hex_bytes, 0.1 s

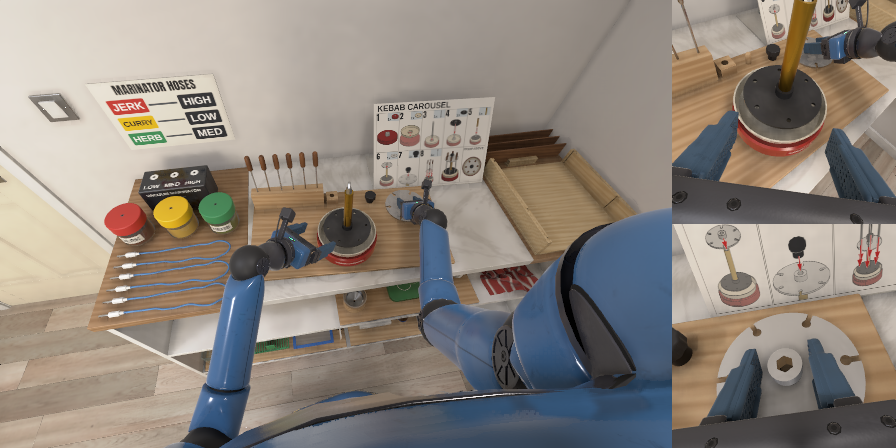R 249 791 670, -10 57 82, 99 -1 12, 46. L -51 634 416, 52 56 65, 78 0 -63, 85. Base. Camera 1709, 0 81 59, 100 0 0

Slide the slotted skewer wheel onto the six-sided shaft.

7FE7FE80880080080083D800800800800800800193800800800
